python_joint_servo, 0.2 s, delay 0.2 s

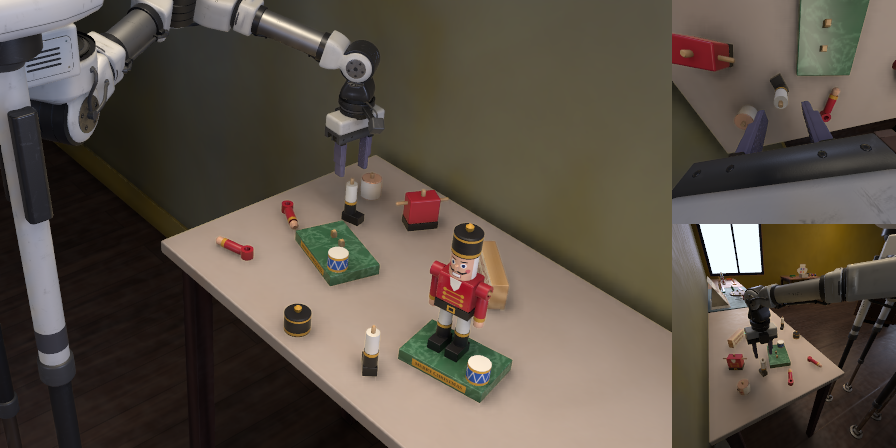R joints -33 102 105 90 77 76 37, 787 -99 128, -1 0 -100, -100 2 1, 48. Torso joints 669. Base. Camera -306 -1286 1080, 55 62 -56, 77 -64 6
arm.servo_j([-0.577, 1.781, 1.831, 1.577, 1.350, 1.319, 0.647])
arm.gripper.move(0.048)
torso.move(0.669)
base.move(0.000, 0.000, 0.000)

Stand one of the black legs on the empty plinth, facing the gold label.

arm.servo_j([-0.554, 1.741, 1.865, 1.553, 1.387, 1.286, 0.645])
